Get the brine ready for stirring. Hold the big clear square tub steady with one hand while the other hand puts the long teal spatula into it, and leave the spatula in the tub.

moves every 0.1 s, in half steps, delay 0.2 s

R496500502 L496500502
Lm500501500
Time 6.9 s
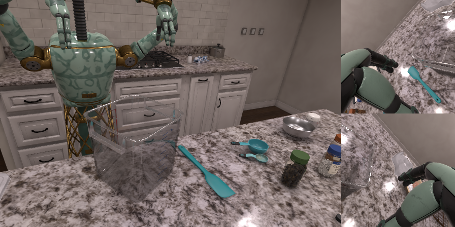C527 R429530405500600500542500409081t513490603i518589604m503590605e368510430 L496530445500600500458500591081t513510603i518411604m503411605e500524504

Li498500500m500516499
Li497500500m500537488
Li496500500m501547468
Li497500500m502536463
Lm501516473
Li499500500m501504488
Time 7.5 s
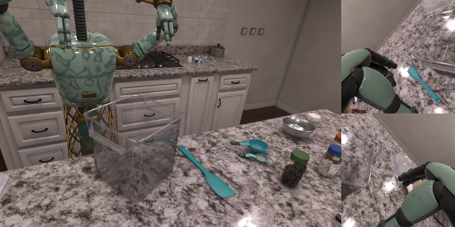C527 R429530405500600500542500409081t513490603i518589604m503590605e368510430 L496530445500600500458500591063t513510603i514411604m504459578e500524504

Lm500501494
Rt500501500i500499500m500499500 Lt500499500m500500496
R500508497499496499500t500509501i500491501m500491500 L500502494499500499500t500492501i500508501m500500497
R507520490496492496500t500511501i500487501m500488500 L507506481497500497500t500489498i500511497
R518538478490486493500t500514501i500487501m500488500 L518516461496500493500t500486492i500512494
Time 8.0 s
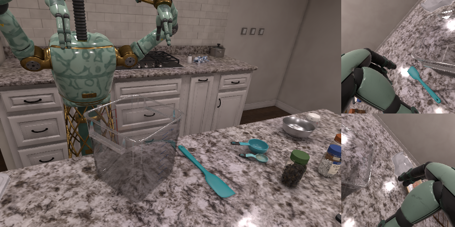C527 R430532404501600499544499410077t513495604i518583605m503585605e367510430 L496531444501600499458501591054t513506604i513416605m505463563e500524504

R528558468486478489500t500512500i500488500m500488500 L529524441493500490500t500487487i500512487
R530570465483474486500t500504500i500498500m500499500 L538530428491502486500t500490489i500510490
R529576467481472485500t501518498i500489499m500494499e481540457 L542536424488502483500t500493494i500507494
R525580474483470483500t500502500i500500499m500498500 L547538425487502482500t500494499i500504500m500500499
R519580483483470483500t501516498i500490499m500492499 L548540430485504480500t500499499i500501499m501500500
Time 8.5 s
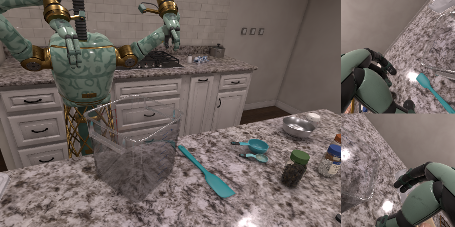C527 R438547396511599487560483422051t513509605i518571606m503574605e363517421 L505538428510599493459510591029t513489592i513433592m505463563e501526498

R514576491483470483500t500496500i500502500m500497500 L548546433487506479500t500496498i500504498m501500500
R510572496483472483500 L548548435485508478500t501488496i502512495m500500498
R506560500486478486500 L550552437485510475500t500499500i500501500m499500500
R500542503490484490500 L550558440487510473500
R499522501496490493500 L547564445488514472500
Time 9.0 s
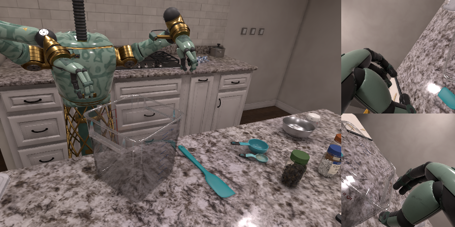C527 R443567392530593477574462444044t513512604i518568605m503568605e357529413 L521550408528594481469528591015t514480589i514442590m505463561e504532491

L541566451489518471500
R496500502500500500500 L539566460491518472500t500501500
L532568467492520473500
L525570477494524472500
L517570486497526472500
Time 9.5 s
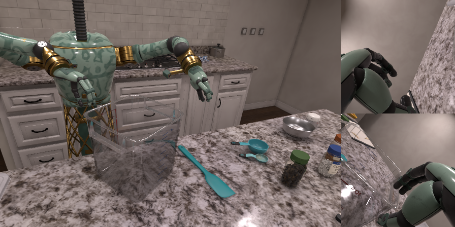C527 R443570392533591477575459448045t513511604i518569605m503568605e355531412 L534570393548581466495541591023t513485591i513436592m505463562e507541485

L510568493499526475500
L506566497502528477500
L499566504504528479500
L493568510505528480500
L492566514507530481500
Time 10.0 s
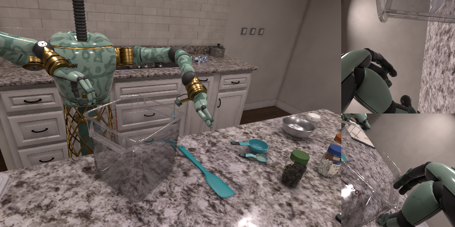C527 R443570392533591477575459448045t513511604i518569605m503568605e355531412 L537587391555570454525538589023t513485591i513436592m505463562e509551485

L489562520508530483500
L488562524510530484500
L485562527511530486500e501524496
Re506504497 L484558531512530487500e500526497
L485554536512530487500
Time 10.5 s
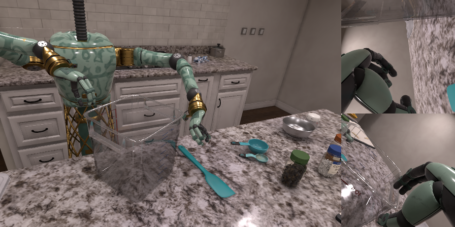C527 R443570392533591477575459448045t513511604i518569605m503568605e355531412 L535606397550565443558523578023t513485591i513436592m505463562e510559486

L485552538514530488500
L485550541514530488500
L485546541514528488500
L488540541514526488500
L491530533511522491500
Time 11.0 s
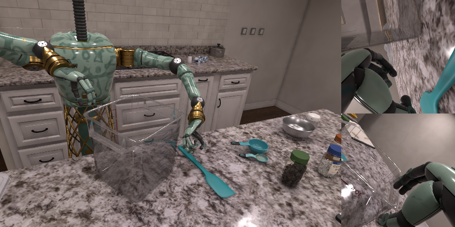C527 R443570392533591477575459448045t513511604i518569605m503568605e355532412 L532619406542567439578508562023t513485591i513436592m505463562e510563488

L493520524508516494500
L492510514506508497500
hold
hold
L497498503500500500500
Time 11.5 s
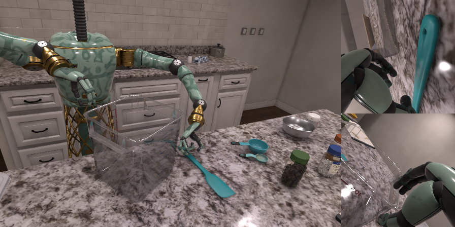C527 R443570392533591477575459448045t513511604i518569605m503568605e355532412 L531625411537570439585500552023t513485591i513436592m505463562e510564488

hold
L496498502
R494500503
hold
hold
R496502502
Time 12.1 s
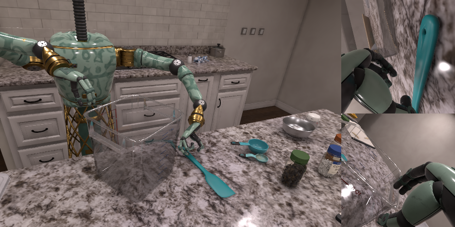C527 R443570392533591477575459448045t513511604i518569605m503568605e355532412 L531625411537570438586500552023t513485591i513436592m505463562e510564488

R499506501 L497504503
R501510499 L499512504
R504518496 L497520506
R508526494t500505500i500496500m500496500 L497524506
R508528494i500495500 L499526504
R507526496i500495500m500495500 L499524504
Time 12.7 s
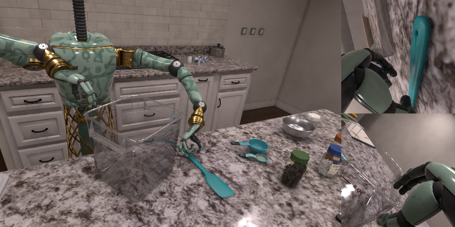C527 R444573392533591477575459448045t513511604i518569605m503568605e357534410 L531628412537570438586500552023t513485591i513436592m505463562e510567487

R504520496t500504500i500495500m500496500 L494516503
R501512499i500495500m500496500 L494510503
R499506501t500503500i500496500m500496500
Rt499503500i500496500m500496500
Rt499503500i500496500m500496500
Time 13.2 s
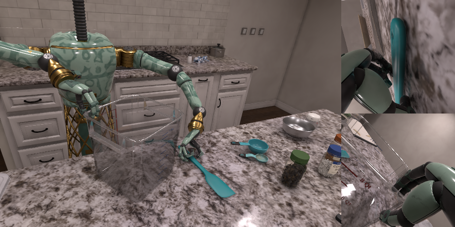C527 R446578390533591477575459448031t513517604i518560605m504561605e359536408 L532633412537569438585500552023t512485590i513436592m505463562e509570485

Rt500504500i500496500m500496500
Ri500496500m500496500 Lt502500500
Rt500504500i500496500m500496500
Rt500504500i500496500m500496500
Rt500504500i500495500m500496500
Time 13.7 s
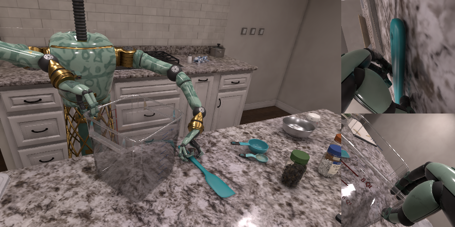C527 R446578390533591477575459448021t513521604i518555605m504555605e359536408 L532633412537569438585500552023t512485590i513436592m505463562e509570485

Rt500504500i500495500m500496500 Lt502501500
Rt500504500i500495500m500501500 L494500503t502496500i501505500
Rt500504500i500495500m500501500
Rt500504500i500500499 Lt501496500
Rt500504500i500501499 Lt501497500i501505500
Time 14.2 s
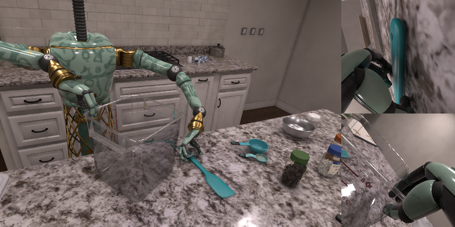C527 R447578390533591477575459448011t513527604i518549606m504552605e359536408 L532633412537569438586500552022t513484590i514438592m505463562e509570485

Rt500504500 L497500503i501505500
Rt500504500 Lt501497500i501505500
Rt500504500i500501500 Lt501497500i501505500
Rt500504500 Lt501497500i501505500
Lt501497500i501505500
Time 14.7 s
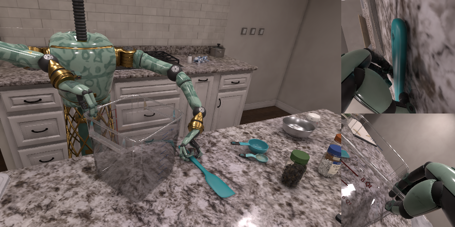C527 R446579390533591477575459448007t513533604i518550605m504553605e359536408 L531633412537569438586500552015t514480590i514443592m505463562e509570485

Rt501509496i499493498m500496498 Lt500497500i500505500
Rt502520489i499485494m500492496 Lt500497500i500503500
Rt503524486i499482492m500490496 Lt500499499i500503498
Lt501495498i502507497m500500498
Ri499483492m501491496 Lt501491496i502511494m500500497
Rt503522487m501490496 L496500504i502510495
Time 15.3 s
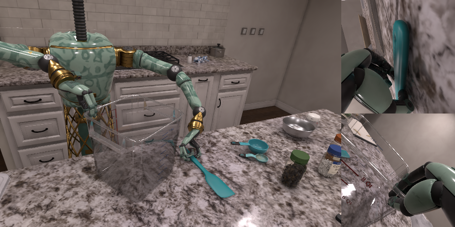C527 R446579390533591477575459448000t513539602i518548605m503552605e359536408 L531633412537569438586500552009t514476590i515446591m505463562e509570485

Rt503523487i499482492 L496494504t501490496i502511495m500500497
Rt504524486i500482491 L497484503
Rt505526484i501481490 L499466499t501492497i501510496m501500497
Rt505529481i500479489m500489495 L498448496503500500500t500495498i500506497
Rt505530479i498478488m500488494 L501432490504500501500t500496499i500505498m500500497
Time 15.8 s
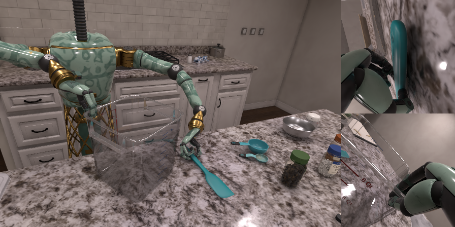C527 R446579390533591477575459448000t513538603i518548604m504551605e359536408 L532628411537570439586500552008t515476590i515448592m505463557e510567486

L505424486504500504500
L508424480504500504500t500495498i501507497m500500498
L509426479504500501500t500493497i501508496m500499498
L510430481504500501500i502509496
L505438486t501491496i502510495
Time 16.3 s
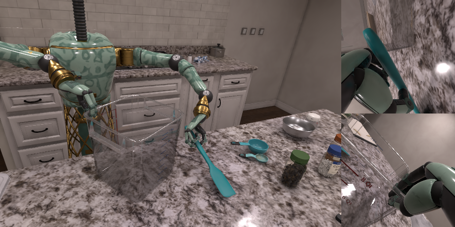C527 R446579390533591477575459448000t513539602i518548604m504551605e359536408 L535608406535574442586500552008t515476590i515448592m505463553e509556483

L500456492t500490496i502511495
L497472500
L496486504
hold
L494498503
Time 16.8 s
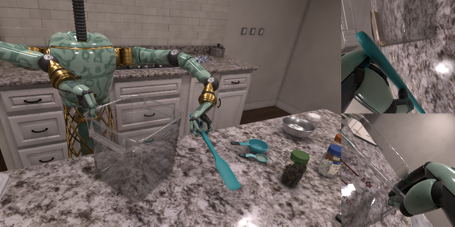C527 R446579390533591477575459448000t513539602i518548604m504551605e359536408 L536599405535574443585500552008t515476590i515448592m505462553e508552481

hold
Rt505529481
hold
L493498504
L489498506
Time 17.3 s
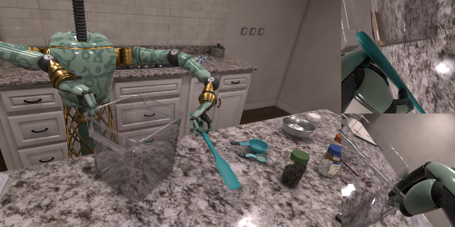C527 R446579390533591477575459448000t513539602i518548604m504551605e359536408 L536599405535574443585500552008t515476590i515448592m505462553e508552481

hold
hold
hold
L487484507500500503500
L482464513499502504500
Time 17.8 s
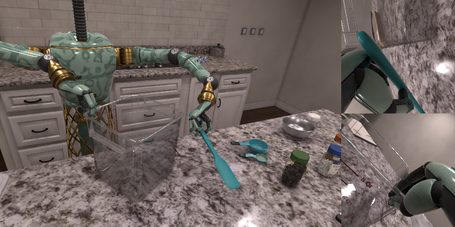C527 R446579390533591477575459448000t513539602i518548604m504551605e359536408 L535599405535574443585500552008t515476590i515448592m505462553e508551482

L472442518499502507500
L464422518499502510500
L458410515500502511500
L455404509503502511500
L448404502504500510500
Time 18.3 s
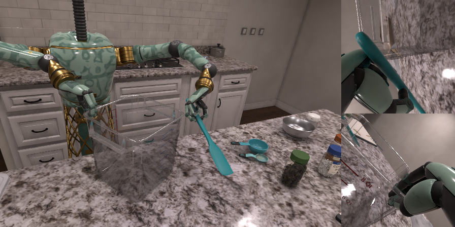C527 R446579390533591477575459448000t513539602i518548604m504551605e359536408 L528582408528576442586507551008t515476590i515448592m505462553e508541489

L442406497503498508500
L439410494504496507500
L435414493504494507500
L429418493504492507500
L425422494506490506500e455444490
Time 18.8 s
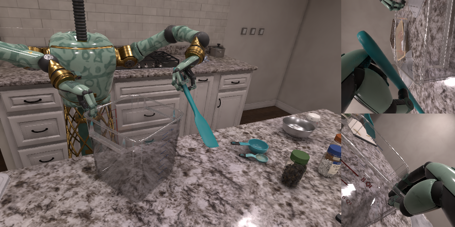C527 R446579390533591477575459448000t513539602i518548604m504551605e359536408 L513557407524581446583511554008t515476590i515448592m505462553e501527491

L419428495506488506500
L414436498507486507500
L408448500507486510500
Rt506528482i498477487m500488493 L404462502509484511500
L408488506512482514500
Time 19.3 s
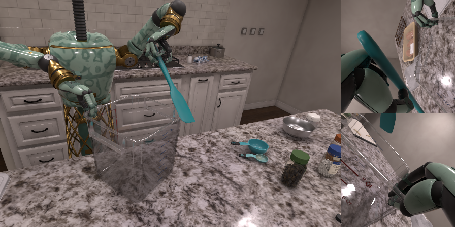C527 R446579390533591477575459448000t513539602i518548604m504551605e359536408 L491539406525586455575512565008t515476590i515448592m505462553e487512491

L418516507513484515500
L439544508516486515500
L462566511517488517500
L482578510516492518500
L496584510513494515500
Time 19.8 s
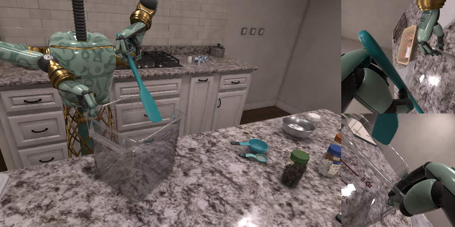C527 R446579390533591477575459448000t514539602i518548604m505551604e359536408 L472546408519594471562511577008t515476590i515448592m505462553e477506492

L500586511513492512500
L500586514516492512500
L496582513516490512500
L492578511516488512500
L490568510516490512500
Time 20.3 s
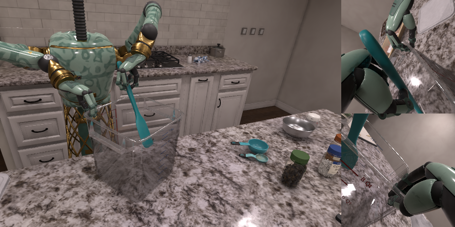C527 R446579390533591477575459448000t514539602i518548604m505551604e359536408 L471570410507599486555508583008t515476591i515448592m505462553e482510487

L492558509513494512500
L493546507510498513500
L494534506509500511500
L496522504506500506500
L496512504503500503500
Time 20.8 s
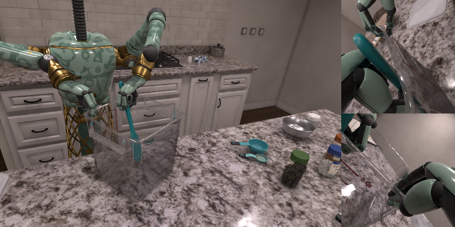C527 R446579390533591477575459448000t514539602i518548604m505551604e359536408 L470585412495600499549504587008t514475590i515448592m505462553e487516480

hold
L497510506
hold
hold
Lt502493498i502508497
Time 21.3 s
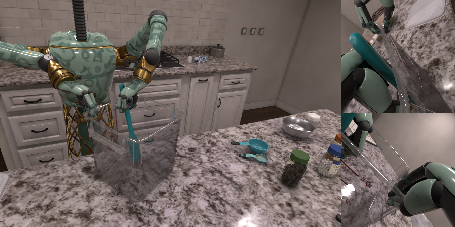C527 R446579390533591477575459448000t514539602i518548604m505551604e359536408 L469586412494600500549503587008t513475589i515448592m505462553e488516479

Lt501498499i501503499
Lt500501500i500499500
Lt500503501i499498500
L497506503t499505502i499497500
Lt499505501i499497500
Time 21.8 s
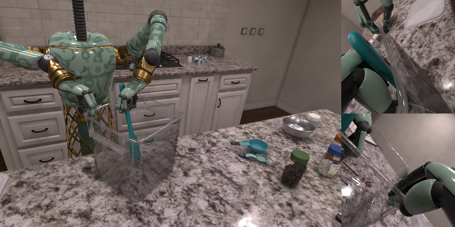C527 R446579390533591477575459448000t514539602i518548604m505551604e359536408 L469586412494600500549503587009t513476589i515445592m505462553e488517479

Rt505527483m499487493 Lt500509501i499490500m500501504
Lt501506500i499492500m500502506
Li499495500m500501506
Rm502488494 Lm500500505
L497498503m500499504
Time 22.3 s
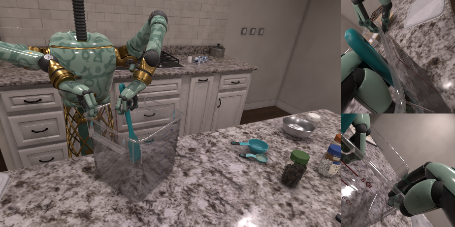C527 R447579390533591477575459448000t513538603i518547604m502550604e359536408 L470587412494600500549503587022t513485590i513436592m505464558e488517479

L497492503
Rt504522488i498482491m500491495 L497484503
Rt501508497i499494498m500497499 L499468504
Rt500499500i500501500m499501500 L500454503
Rt500498500i499502500m499502500 L501440501
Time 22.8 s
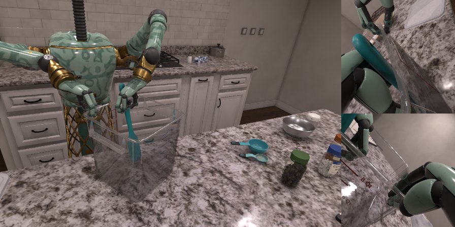C527 R446579390533591477575459448000t514538603i519548605m504551604e359536408 L470583412494600500550503587023t513485590i513436592m505463562e487515481

Rt500497500i500503500m499503500 L504430504
Rt500496500i500503500m500504500 L509424511
Rt499482501i500513500m500513500 L516424521
Rt499478501i500516500m500515500 L525430532
Ri500512500m500510500 L530442538e496494524
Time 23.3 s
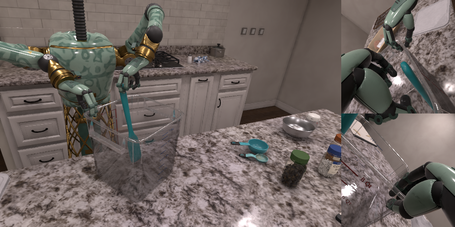C527 R446578390534591477575459448013t513531603i518554605m503558605e359536408 L472563414494600499549503587023t513485590i513436592m505463562e483510487

R496494504m500503500 L528458532
R490484507 L517474522
R483474512 L507488513
R476466516
R462462528
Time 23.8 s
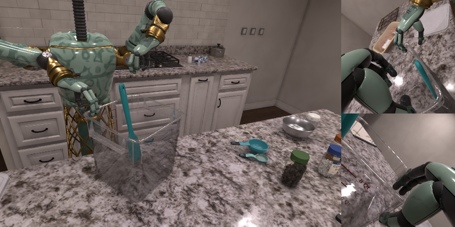C527 R445575391533591477575459448041t512513604i518566605m503567605e357534410 L479553421494600499549503587023t513485590i513436592m505463562e482509494

R448460536
R436462544
R433468547e440506528
R447478538
R465486525
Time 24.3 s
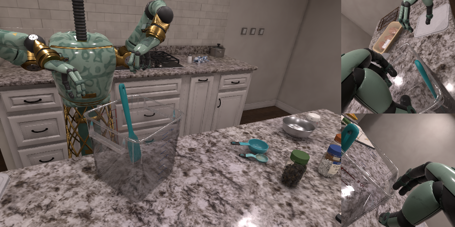C527 R429564402534591476574459448041t512513604i518566605m503567605e342532417 L478553421494600500549503587023t513485590i513436592m505463562e482509494

R485494513
hold
hold
hold
hold
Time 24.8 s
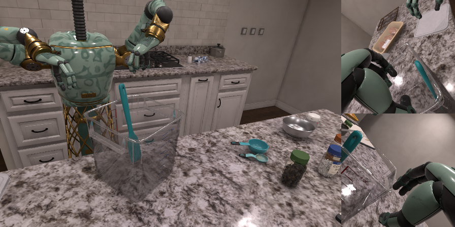C527 R426563404534591477575459447041t512513604i518566605m503567605e338533420 L478553421494600500549503587023t513485590i513436592m505463562e483509493

hold
R499498504 L500500506
R499498504 L502500504
hold
hold
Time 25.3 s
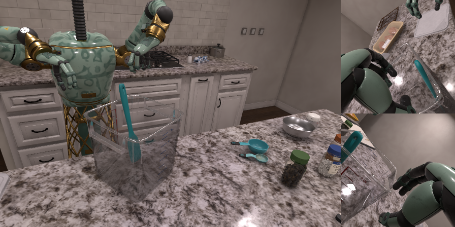C527 R426563404534591477575459448041t512513604i518566605m503567605e338532420 L479553421494600500549503587023t513485590i513436592m505463562e483509494

hold
hold
hold
hold
hold
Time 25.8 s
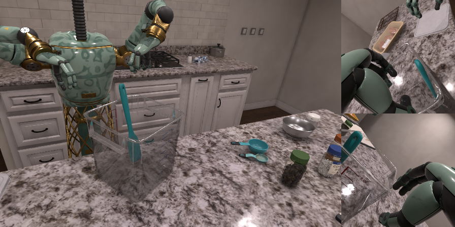C527 R426563404533591477575459448041t512513604i518566605m503567605e338532420 L479553421494600500549503587023t513485590i513436592m505463562e483509494

R500500503
hold
hold
hold
hold
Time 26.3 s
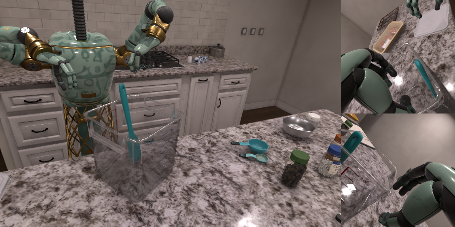C527 R426563404533591477575459448041t512513604i518566605m503567605e338532420 L479553421494600500549503587023t513485590i513436592m505463562e483509494

hold
hold
hold
hold
hold
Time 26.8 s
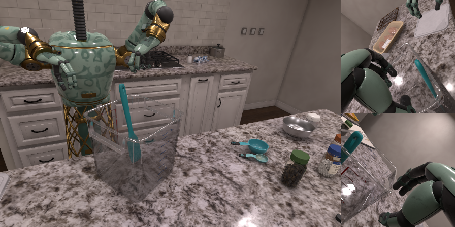C527 R426563404533591477575459448041t512513604i518566605m503567605e338532420 L479553421494600500549503587023t513485590i513436592m505463562e483509494

done
